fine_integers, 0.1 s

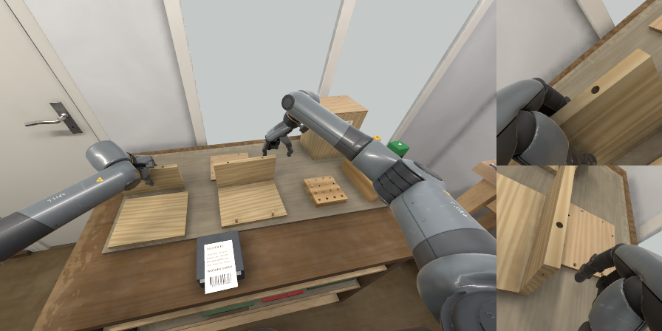R 674 -204 116, -6 -19 -98, 32 93 -20, 50, tips 17 3 122, 28 96 125, 6 44 75, -13 40 66. L 637 280 80, 0 0 -100, -100 -2 0, 20, tips 17 -29 124, 25 -65 125, 6 -65 125, -14 -66 121. Base. Head -8 43. Camera 133 -11 576, 73 -10 -68, -14 -99 0
67425,-20378,11572,-5188,-30577,3053,5004,1686,307,12183,2804,9569,12511,560,4353,7476,-1311,4030,6649,63673,27955,8021,22384,-22022,21,1976,1702,-2886,12386,2514,-6495,12468,560,-6530,12457,-1426,-6581,12112,0,0,0,-1367,7486

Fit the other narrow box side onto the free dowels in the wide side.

66749,-20972,14850,-5583,-30490,2910,3441,1686,1607,10783,2704,8469,11711,560,4405,7414,-1333,4040,6599,63591,27971,9001,22287,-22118,19,1107,1702,-3386,12386,2514,-5995,12468,560,-6030,12457,-1426,-6081,12112,0,-1,-2,-1367,7484
